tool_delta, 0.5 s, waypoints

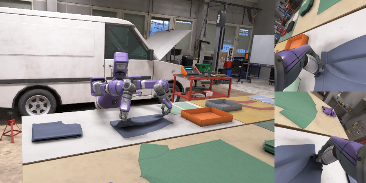R -55 516 1432, -8 98 16, -17 14 -98, 0, tips 16 40 125, 21 54 126, 8 54 127, -11 42 119. L 248 548 1694, -15 94 29, -92 -24 31, 0, tips 14 -38 125, 22 -51 126, 3 -51 127, -12 -47 122. Base. Camera 615, 1 22 98, 100 -5 0

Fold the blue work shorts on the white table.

R518526553500500503500t505543474i497473486m497484491r500500500 L515485525499499496500t507454473i496528485m503514491r500499500 B500500500
